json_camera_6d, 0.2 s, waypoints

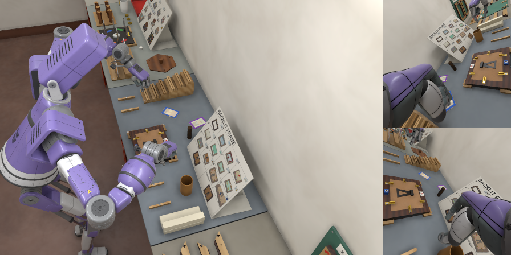R -109 136 1517, 0 62 78, 47 -69 55, 20, tips 15 22 124, 15 72 125, 6 44 74, -10 40 66. L -257 -199 1814, 4 71 70, -89 -29 34, 0, tips 21 -44 80, 17 -48 125, 6 -43 75, -10 -40 66. Base. Camera 1388, 4 -68 -73
{"right": {"position": [-0.109, 0.136, 1.517], "rotation": [-0.880, -0.372, 0.295, 0.475, -0.688, 0.549], "gripper": 0.020, "thumb": [0.015, 0.022, 0.124], "index": [0.015, 0.072, 0.125], "middle": [0.006, 0.044, 0.074], "ring": [-0.010, 0.040, 0.066]}, "left": {"position": [-0.257, -0.199, 1.814], "rotation": [-0.447, 0.642, -0.623, -0.893, -0.290, 0.343], "gripper": 0.000, "thumb": [0.021, -0.044, 0.080], "index": [0.017, -0.048, 0.125], "middle": [0.006, -0.043, 0.075], "ring": [-0.010, -0.040, 0.066]}, "base": [0.000, 0.000, 0.000]}

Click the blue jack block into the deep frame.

{"right": {"position": [-0.104, 0.139, 1.510], "rotation": [-0.893, -0.354, 0.278, 0.450, -0.697, 0.558], "gripper": 0.020, "thumb": [0.015, 0.022, 0.125], "index": [0.015, 0.071, 0.125], "middle": [0.006, 0.043, 0.074], "ring": [-0.010, 0.041, 0.066]}, "left": {"position": [-0.257, -0.199, 1.814], "rotation": [-0.447, 0.642, -0.623, -0.893, -0.290, 0.343], "gripper": 0.000, "thumb": [0.021, -0.044, 0.080], "index": [0.017, -0.048, 0.125], "middle": [0.006, -0.043, 0.075], "ring": [-0.010, -0.040, 0.066]}, "base": [0.000, 0.000, 0.000]}
